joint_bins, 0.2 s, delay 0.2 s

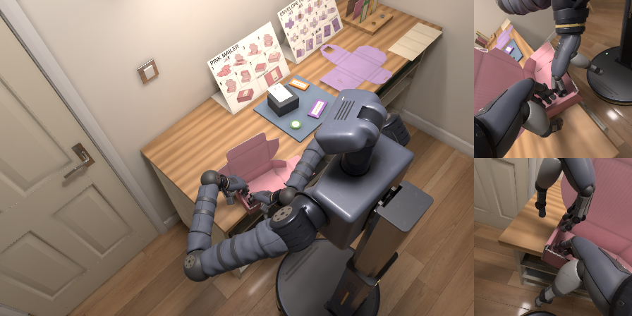R joints 45 6 -101 109 3 -89 120, 335 129 844, 2 35 -93, 99 -12 -2, 96, tips 15 -13 123, 21 104 125, 4 107 125, -13 106 122, -28 102 103. L joints 44 50 -60 109 85 -72 -52, 414 159 911, 2 11 -99, 16 98 11, 41, tips 15 -23 124, 21 -80 127, 4 -77 128, -12 -71 121, -27 -73 109. Torso joints 767. Base. Camera -182 535 2184, 48 -33 -82, -68 -73 -11

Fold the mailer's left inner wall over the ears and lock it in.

128 128 128 128 128 128 128 255 128 128 128 128 128 128 128 128 128 129 130 128 128 128 128 127 128 130 124 134 127 123 88 128 128 128 128 128 128 128 129 127 128 128 128 128 128 128 128 128 128 128
